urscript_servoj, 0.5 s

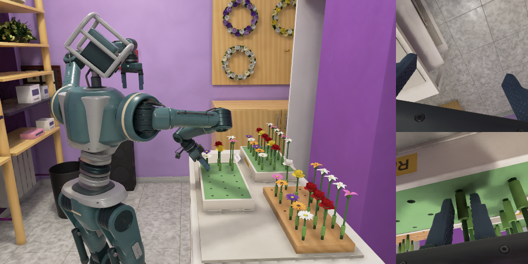R joints 84 37 -114 112 47 -94 137, 455 -244 86, 37 -50 -78, 81 59 0, 22. L joints 139 39 -103 100 130 -102 61, 374 164 465, 0 0 -100, 0 100 0, 110. Torso joints 492. Base. Camera -700 -972 639, 80 54 -26, 56 -83 0
servoj([1.4658, 0.6532, -1.9832, 1.9468, 0.8215, -1.6475, 2.3896]) # right
rq_move(204) # right
servoj([2.4302, 0.6833, -1.7972, 1.7411, 2.2758, -1.7876, 1.0599]) # left
rq_move(0) # left
set_torso([0.492])
set_base([0.000, 0.000, 0.0000])

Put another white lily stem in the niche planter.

servoj([1.5482, 0.6183, -1.9177, 2.0798, 0.9474, -1.7916, 2.4534]) # right
servoj([2.4307, 0.6829, -1.7969, 1.7398, 2.2765, -1.7887, 1.0597]) # left
set_base([0.000, 0.000, 0.0003])
